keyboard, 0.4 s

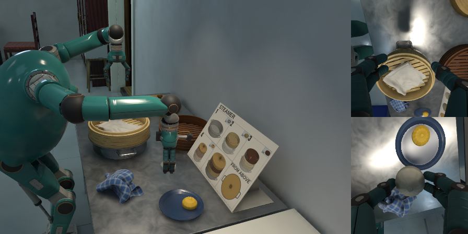R 5 602 887, 1 100 -1, 8 -1 -100, 47, tips 0 -32 145, 12 32 146, -12 32 146. L -277 465 1447, 0 100 0, 96 0 28, 79, tips 0 49 145, 12 -47 147, -12 -47 147. Base. Camera 764, 2 42 91, 100 -6 0

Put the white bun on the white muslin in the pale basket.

R> a39 r50 w60 x15
